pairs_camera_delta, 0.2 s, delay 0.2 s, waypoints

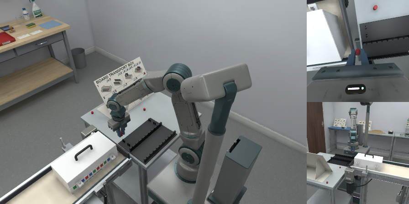R -174 171 1227, 1 76 65, 71 -46 53, 15. Base. Camera 1090, -1 -76 -65

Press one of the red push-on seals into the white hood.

position x=-31 y=+43 z=-86 rotation rx=-0.2 ry=-0.2 rz=-0.2 grip=-15 | base forward=+0 left=+0 turn_left=+0.0
